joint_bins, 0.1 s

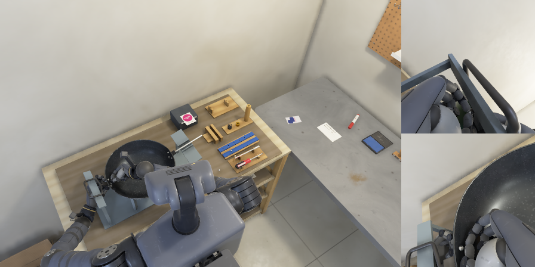R joints 32 9 -50 98 16 -67 114, 550 106 182, 14 84 -52, 80 -41 -45, 0, tips 17 40 103, 20 53 105, 7 43 66, -10 41 59, -21 40 54. L joints 44 36 -90 60 47 66 112, 556 119 177, -4 -94 35, -99 -1 -14, 0, tips 17 -36 106, 19 -55 107, 7 -43 68, -10 -41 60, -21 -40 55. Torso joints 773. Base. Camera -294 184 1478, 52 -34 -78, -52 -85 2

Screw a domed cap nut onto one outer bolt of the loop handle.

127 128 127 127 126 134 127 27 128 127 128 128 128 128 128 128 129 128 128 128 128 128 128 128 128 128 128 128 128 128 0 128 128 128 128 128 128 128 128 128 128 128 128 128 128 128 128 128 128 128
